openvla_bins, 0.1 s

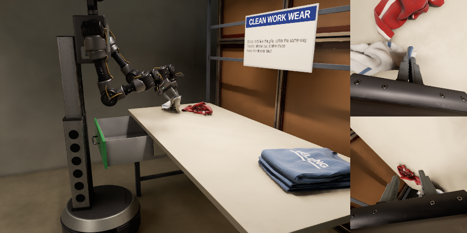R -21 -134 1844, 57 56 60, -79 58 21, 44. L 17 -164 2158, 30 90 32, 3 32 -95, 4. Base. Camera 1340, -1 -97 -24

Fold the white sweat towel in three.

128 128 127 134 130 130 102 127 120 121 123 120 117 0 128 128 128
